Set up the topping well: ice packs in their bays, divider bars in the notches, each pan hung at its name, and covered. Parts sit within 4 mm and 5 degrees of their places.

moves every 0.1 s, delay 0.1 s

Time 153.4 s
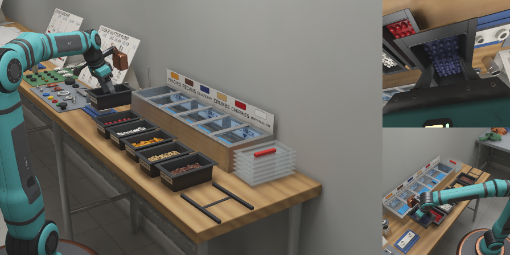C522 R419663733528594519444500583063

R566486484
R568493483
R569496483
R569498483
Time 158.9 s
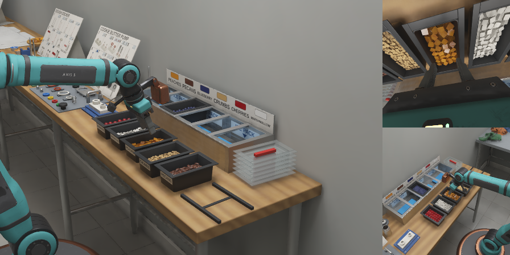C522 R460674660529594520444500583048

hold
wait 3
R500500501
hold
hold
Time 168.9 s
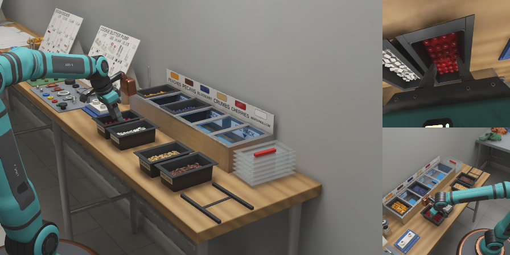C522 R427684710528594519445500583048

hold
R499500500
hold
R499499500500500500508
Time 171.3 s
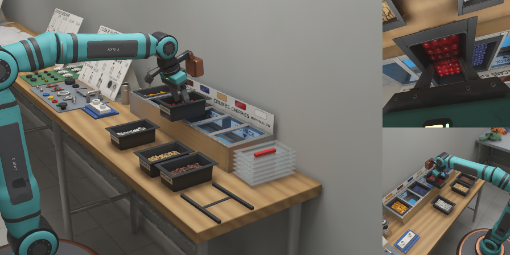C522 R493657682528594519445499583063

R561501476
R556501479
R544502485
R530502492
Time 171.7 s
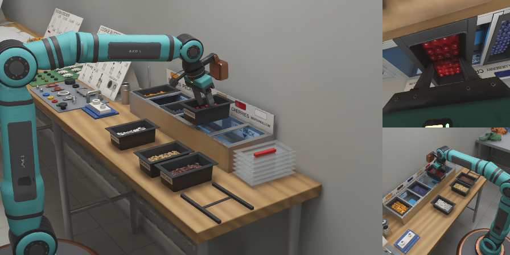C522 R514657674528594519444499583063

R516501496
hold
hold
R499497500
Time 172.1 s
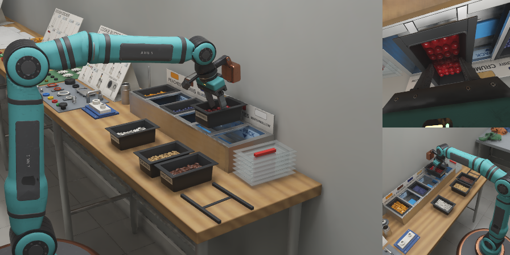C522 R522659672528594519444500583063

hold
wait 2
R501502501
R503508502
R503521502
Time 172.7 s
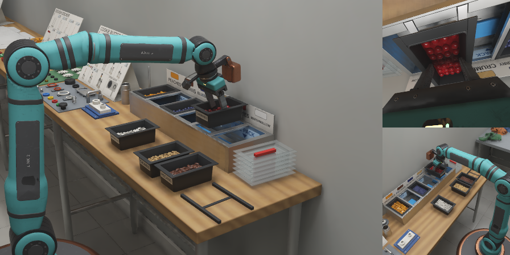C522 R523660672528594519445500583063

R501532501
R499537500
R498536499
R498527499
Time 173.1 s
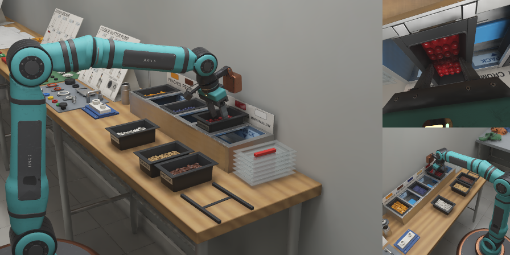C522 R524670673528594519444500583063

R498517499
R498508499
hold
hold
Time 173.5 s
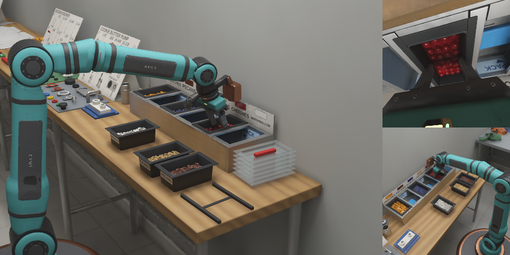C522 R523676673528594519444500583063

hold
hold
R499499500500500500490
hold
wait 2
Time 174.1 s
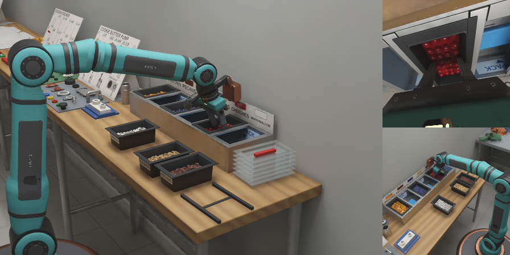C522 R523677673528594519444500583053

R499497499
R499492499
R498483499
R497467499
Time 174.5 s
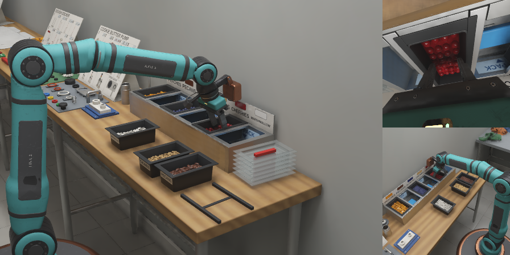C522 R524676672528594519444500583053

R494453496
R486447490
R477450482
R466467473
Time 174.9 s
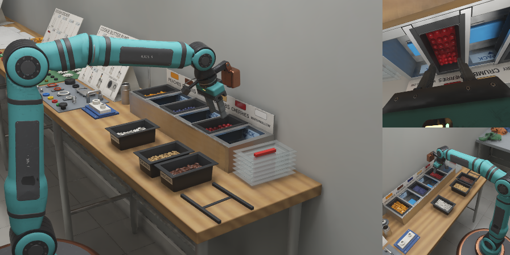C522 R521661671528594519444500583053

R458486466500500500495
R453505461
R450517459
R449523458
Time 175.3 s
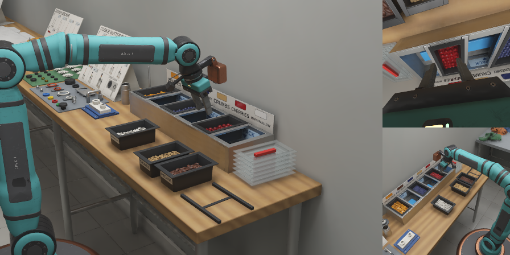C522 R507657659528594519444500583048

R449524458
R449525458
R450525458
R452525460
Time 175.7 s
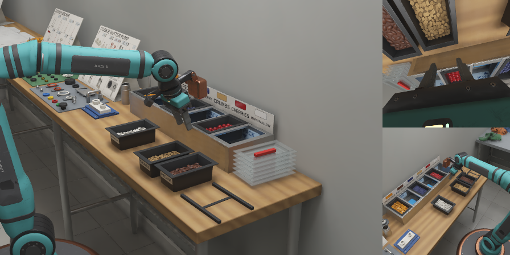C522 R491666645528594519444500583048

R456523464
R466519473
R476514482
R487508490
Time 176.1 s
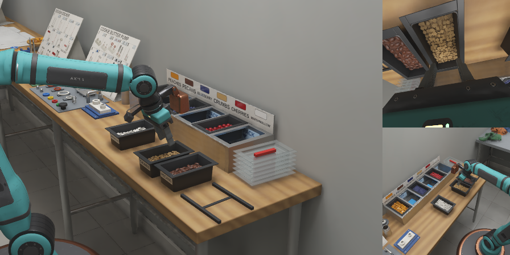C522 R477673634529594519444500583048

hold
R498500499
hold
hold
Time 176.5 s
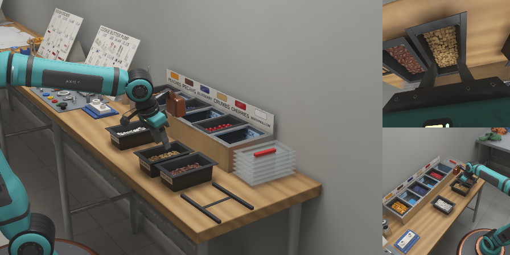C522 R475675632528594519444500583048

R500503501
R500509501
R500518501
R499523500
R499522500
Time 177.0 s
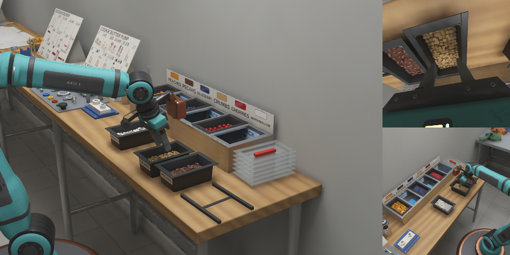C522 R475678632528594519444500583048

R499518500
R499510500
R499505500500500500516
hold
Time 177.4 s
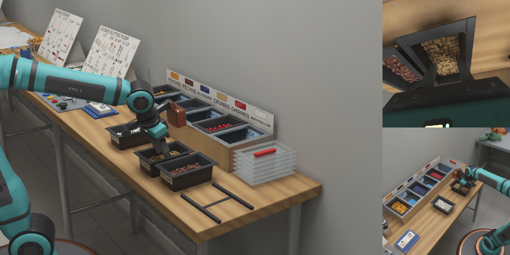C522 R475685632528594519444500583048

hold
hold
R499499501499500500508
R499493501
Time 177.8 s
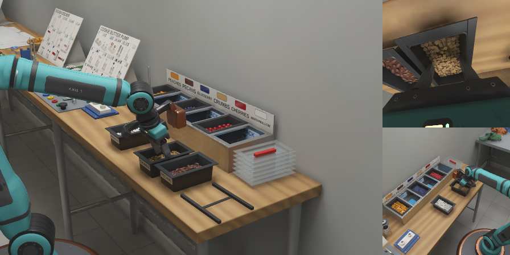C522 R475685632528594519444500583061

R500484501
R501467503
R503452507
R507443518
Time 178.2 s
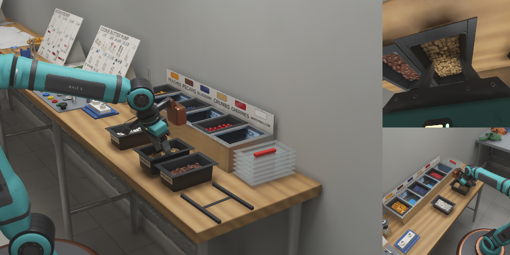C522 R475681632528594518444500583063

R513443530
R519452543
R524463552501500500500
R527476559
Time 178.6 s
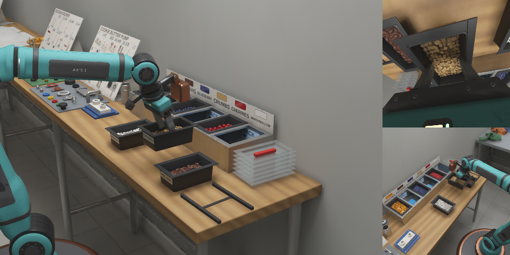C522 R479663641528594518445501583063

R529486563
R529493564
R530497564
R530499564
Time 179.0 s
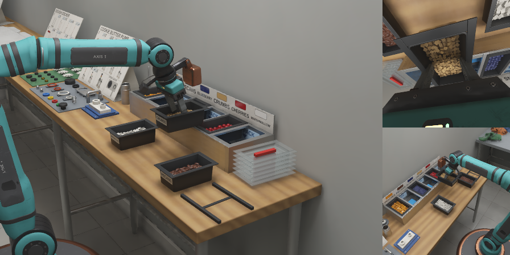C522 R489657661528594518445500583063

R530500564501500499500
R529501561
R527501555
R522501542
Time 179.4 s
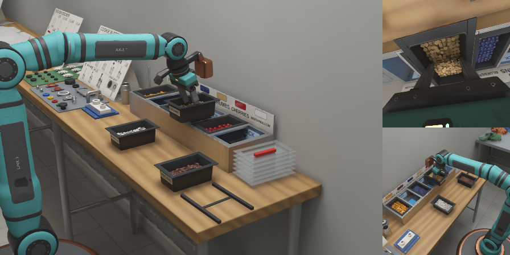C522 R500657683528594518445500583063

R516501529
R509500515
hold
hold
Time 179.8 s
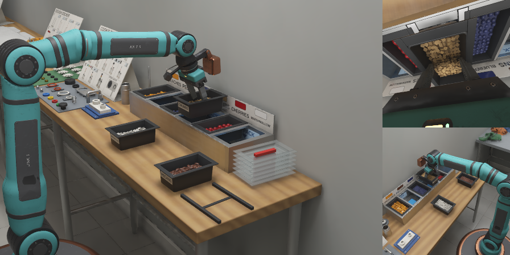C522 R506658695528594518445500583063

hold
hold
R500503500
R502509501
R502522501
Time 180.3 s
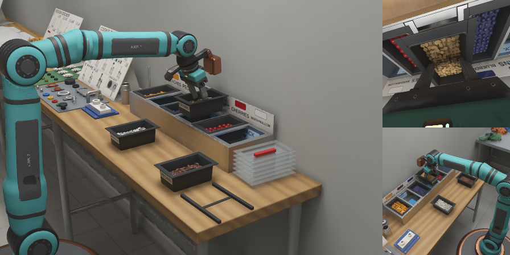C522 R507659695528594519445500583063

R501532501
R499536500
R498534499
R498526499
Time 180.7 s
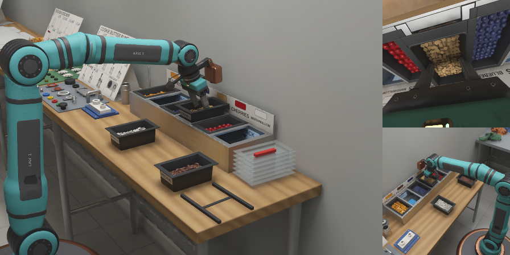C522 R508670696528594519445500583063

R498517499
R498508499
hold
hold
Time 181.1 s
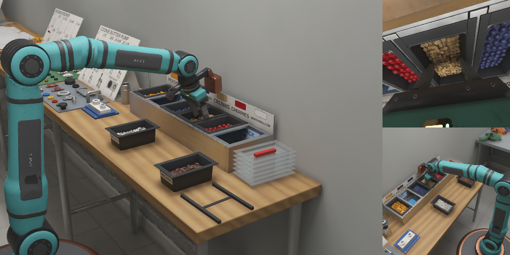C522 R508676696528594519445500583063

hold
R499500500500500500490
hold
hold
hold
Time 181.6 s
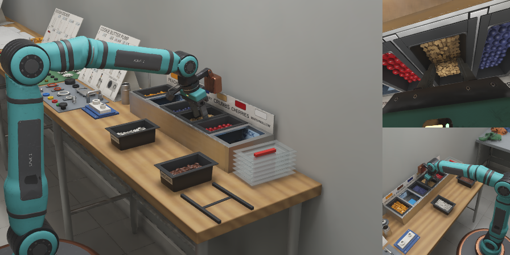C522 R508677696528594519445500583053

R499494499
R499488499
R498475499
R498460497
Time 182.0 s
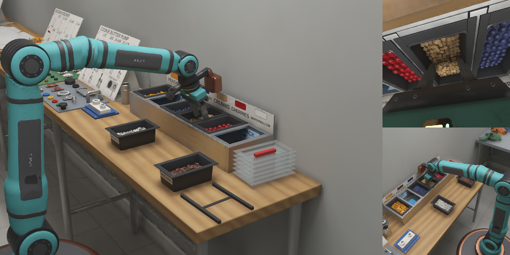C522 R508675696528594519445500583053

R495449490
R492444480
R489454466
R488472453
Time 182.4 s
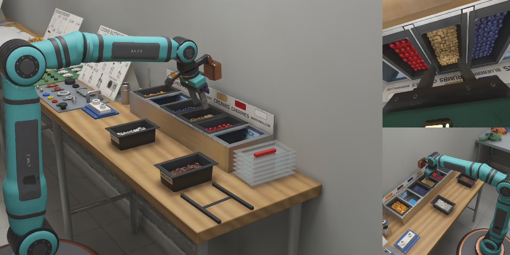C522 R507661693528594519445500583053

R488491443500500500495
R488506437
R489513434
R489517433
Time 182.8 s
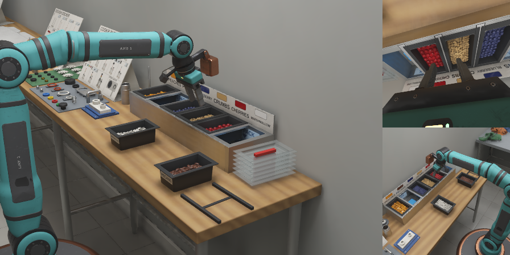C522 R503656673528594520444499583048

R489518433
R489518433
R489517433
R489518433
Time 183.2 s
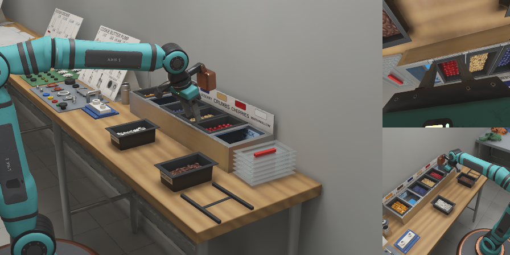C522 R499662650528594520444499583048

R489518433
R489519433
R490518435
R490518438
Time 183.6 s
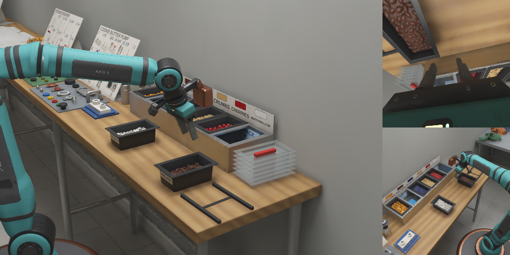C522 R496668630528594520444499583048

R492516448
R494513461
R496508476
hold
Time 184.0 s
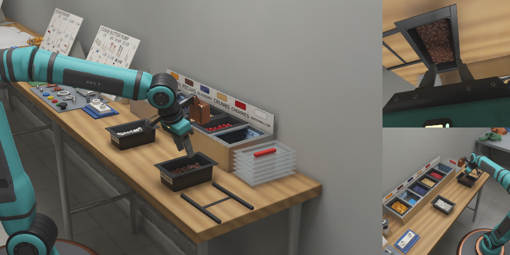C522 R494674611528594520444499583048

hold
hold
hold
R500504500
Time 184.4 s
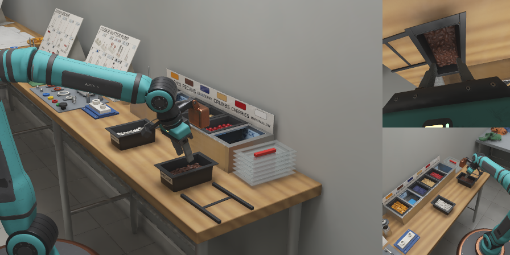C522 R493675609528594519445500583048

R501509500499499500500
R501518500
R500524501
R499523501
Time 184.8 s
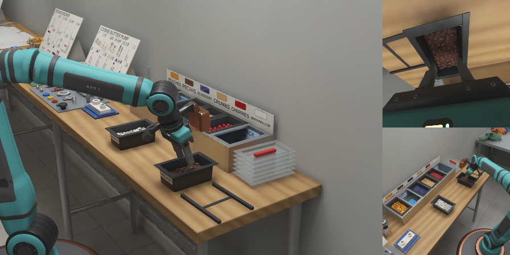C522 R494679609528594519444500583048

R499518500
R499510500
R499505500500500499516
hold
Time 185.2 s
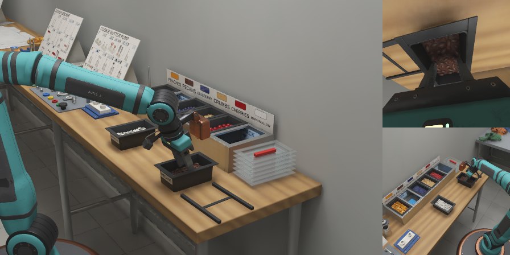C522 R494685609528594519444500583048

hold
hold
R499498500500500500508
R499493500
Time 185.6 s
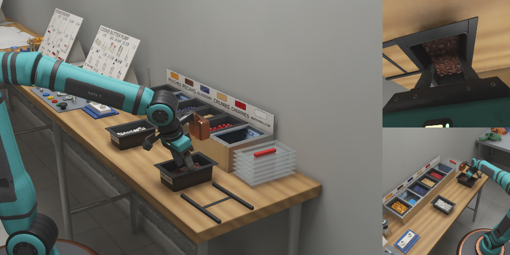C522 R494685609528594519444500583062

R499485500
R499469503
R498455507
R497446516
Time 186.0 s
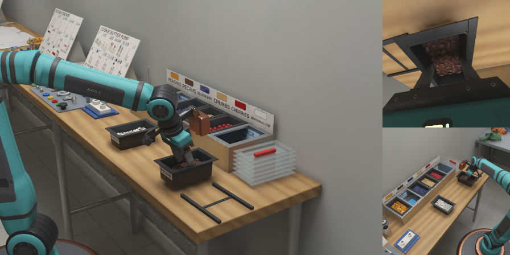C522 R494680609528594519444500583063

R495444527
R493451540
R491461551
R490473559
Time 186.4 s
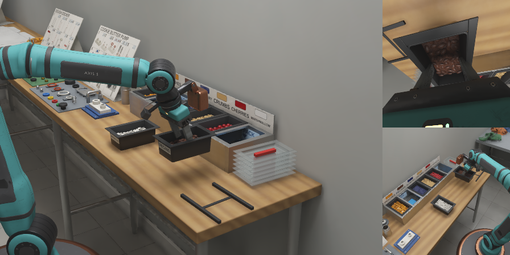C522 R492661621528594518444501583063

R489482564
R488491566
R488495567
R488498568
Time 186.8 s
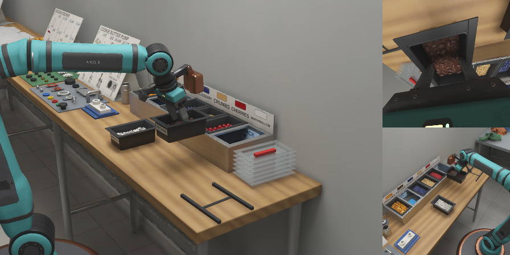C522 R489657640528594518444501583063

R489499568
R489499568501500500500
R489499568
R488499567
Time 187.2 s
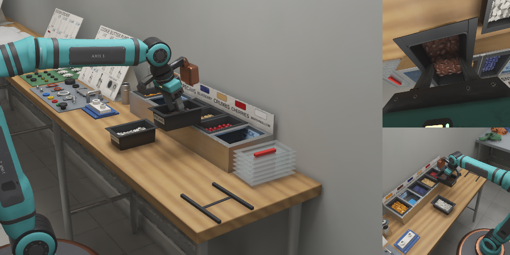C522 R485657666528594518444501583063

R488499567
R488499567501500500500
R488499568
R488499568
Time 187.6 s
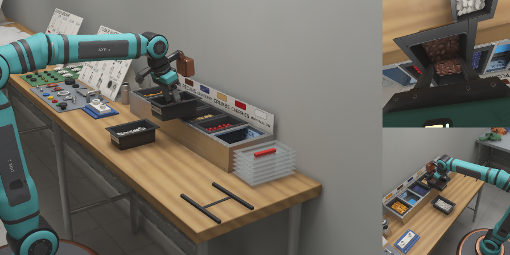C522 R482657686528594518444501583063

R488499567
R488499567
R489499567
R489500567
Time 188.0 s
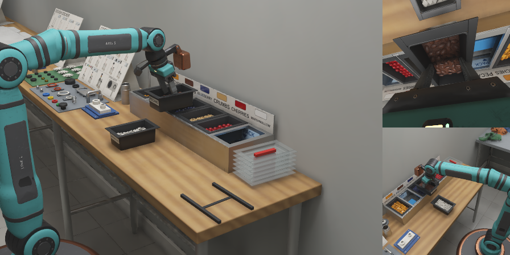C522 R478657712528594518444501583063

R490500567
R491501564
R494501558501500500500
R497502545
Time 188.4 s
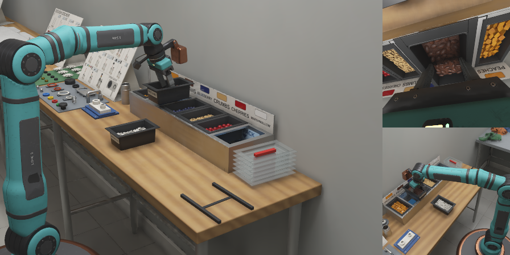C522 R475657731528594518445501583063

R500501530
R500501516
R500499506
hold
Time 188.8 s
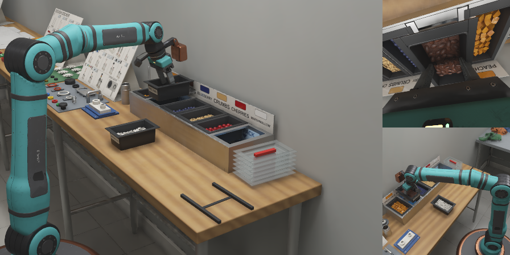C522 R475658742528594519444500583063

hold
hold
R501502501
R503509501
R503521501
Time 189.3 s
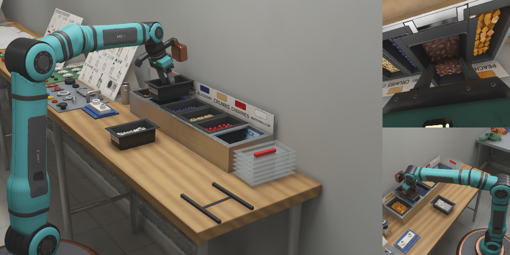C522 R476660742528594519444500583063

R501532500500499500500
R499537500
R498535499
R498527499
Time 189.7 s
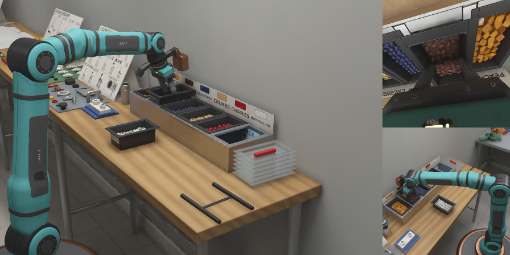C522 R477672742528594519444500583063

R498518499
hold
hold
hold
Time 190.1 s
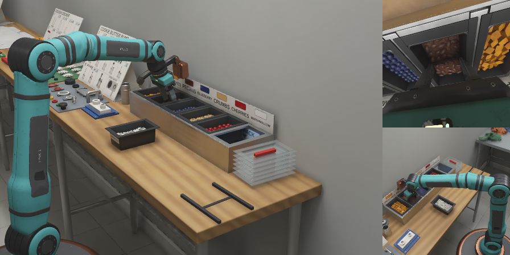C522 R477676742528594519444500583063

R499499500
hold
hold
R499499500500500500490
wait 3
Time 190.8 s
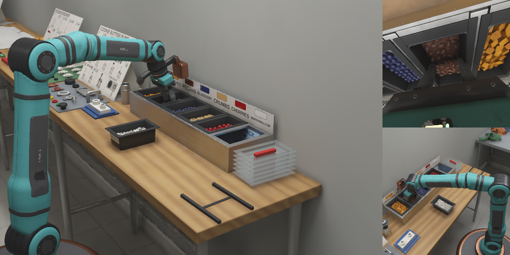C522 R477677742528594519444500583053

R499496499
R499490499
R498478499
R497464497
R492455492
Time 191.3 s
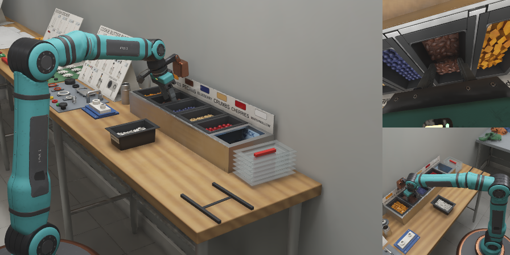C522 R477674742528594519444500583053

R485451483
R477457473
R470467462
R465481454500500500495
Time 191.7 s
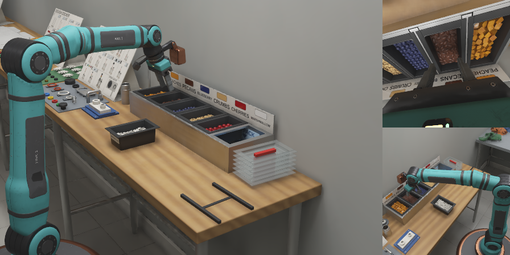C522 R473659738528594519444500583053

R464493448
R464505446
R466514446
R468520447500501500500
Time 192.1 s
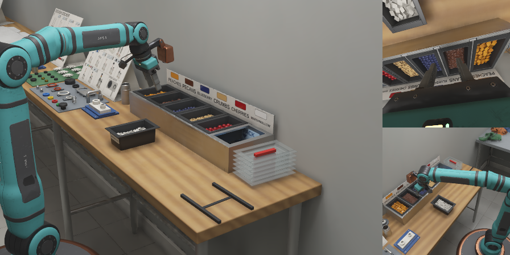C522 R462655721528594519444500583048

R469524447
R470525447
R470526447
R473526450
